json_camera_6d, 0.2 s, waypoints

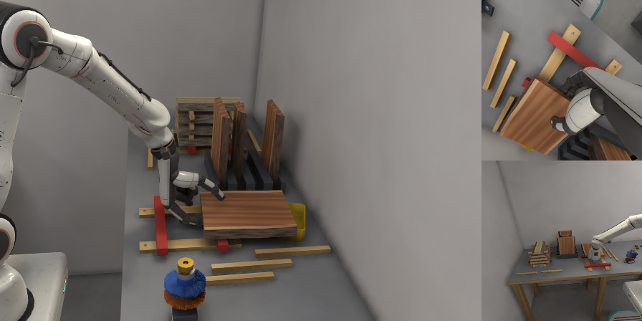R -79 123 1263, 83 43 35, -53 79 31, 55, tips 21 29 176, 34 105 178, 9 106 178, -14 57 94, -30 55 85. Base. Camera 741, 8 -89 -44
{"arm": {"position": [-0.079, 0.123, 1.263], "rotation": [0.140, 0.446, -0.884, -0.534, 0.786, 0.312], "gripper": 0.055, "thumb": [0.021, 0.029, 0.176], "index": [0.034, 0.105, 0.178], "middle": [0.009, 0.106, 0.178], "ring": [-0.014, 0.057, 0.094], "little": [-0.030, 0.055, 0.085]}, "base": [0.000, 0.000, 0.000]}

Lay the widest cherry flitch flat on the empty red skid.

{"arm": {"position": [-0.082, 0.118, 1.259], "rotation": [0.140, 0.444, -0.885, -0.446, 0.826, 0.344], "gripper": 0.052, "thumb": [0.021, 0.029, 0.176], "index": [0.033, 0.103, 0.177], "middle": [0.010, 0.102, 0.177], "ring": [-0.015, 0.058, 0.093], "little": [-0.030, 0.055, 0.085]}, "base": [0.000, 0.000, 0.000]}
